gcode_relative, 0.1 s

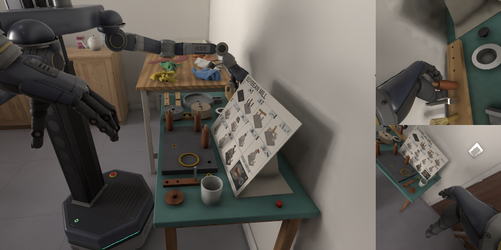R 440 -509 1094, 0 0 -100, 82 57 0, 96, tips 15 -12 123, 21 106 124, 4 106 125, -13 107 122, -28 104 102. L 681 410 843, 20 23 -95, -76 65 0, 27, tips 15 -26 124, 24 -68 126, 6 -67 126, -10 -40 66, -22 -40 59. Base. Camera 707 -766 1301, -23 83 -51, 97 26 -1

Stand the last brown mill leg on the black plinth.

T2 G91 G1 X0.1 Y-0.1 Z0.6 A0.0 B0.0 C0.0 S9.2
T2 M100 (thumb) 0.5 -6.1 -1.5
T2 M100 (index) -0.5 2.9 -0.6
T2 M100 (middle) 0.0 2.7 -1.0
T2 M100 (ring) 0.0 0.0 -1.5
T2 M100 (little) 0.4 0.0 -1.0
